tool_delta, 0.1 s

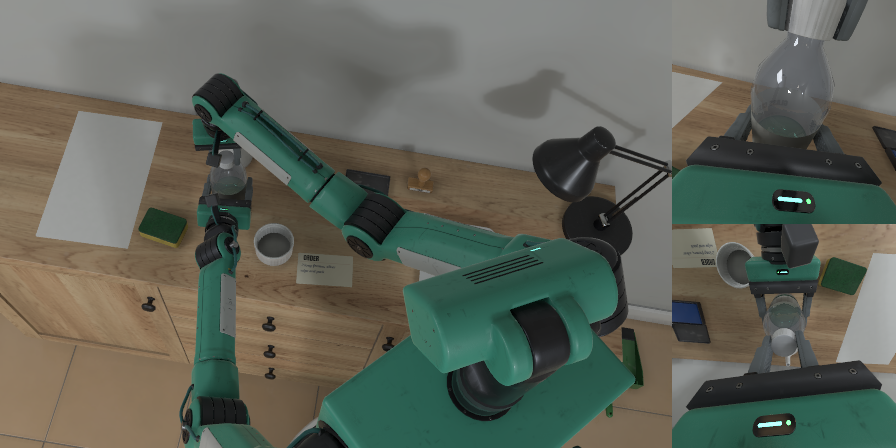R -132 1244 766, 1 100 0, -99 1 -11, 34. L -132 1356 775, 3 27 96, 100 1 -4, 77. Camera 1456, 7 89 45, 100 -8 0

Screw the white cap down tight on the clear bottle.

R500501499499501552490 L500500501500500500490
